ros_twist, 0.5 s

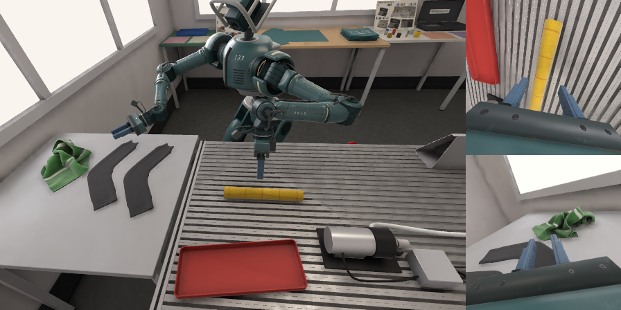R 699 -56 107, 99 -1 -15, -1 -100 -1, 30. L 338 481 106, 20 24 -95, -62 -72 -32, 62. Base. Camera 695 873 646, -40 -63 -66, -83 56 -4

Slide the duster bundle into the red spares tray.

right_twist: {linear: {x: 0.000, y: 0.000, z: 0.000}, angular: {x: 0.00, y: 0.00, z: 0.00}}
right_gripper: {position: 0.030}
left_twist: {linear: {x: 0.001, y: 0.023, z: -0.051}, angular: {x: 0.01, y: -0.01, z: 0.01}}
left_gripper: {position: 0.062}
cmd_vel: {linear: {x: 0.000, y: 0.000}, angular: {z: 0.000}}
